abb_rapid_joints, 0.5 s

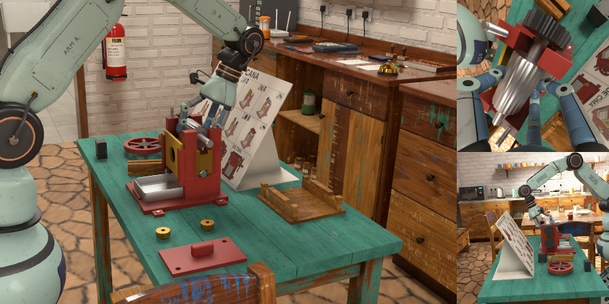R joints -16 27 86 6 81 15, 405 155 145, -42 3 -91, 91 0 -42, 31, tips 0 -55 146, 6 6 144, -3 6 146. Torso joints 206. Base. Camera -23 -994 540, 38 86 -34, 92 -39 2
MoveAbsJ [-16.0,26.8,85.7,5.5,80.9,14.9], vmax, fine, tool0;
g_MoveTo 31.1;
Set_thumb [0.0,-55.0,146.2];
Set_index [5.6,6.3,144.4];
Set_middle [-3.5,6.3,145.6];
Set_torso [206.0];
Set_base [0.0,0.0,0.0];

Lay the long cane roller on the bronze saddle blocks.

MoveAbsJ [-14.9,27.5,86.8,7.3,79.2,12.3], vmax, fine, tool0;
g_MoveTo 39.3;
Set_thumb [0.0,-8.0,132.4];
Set_index [-30.6,-18.1,101.5];
Set_middle [34.3,-20.0,98.4];
Set_base [-0.1,0.0,0.0];
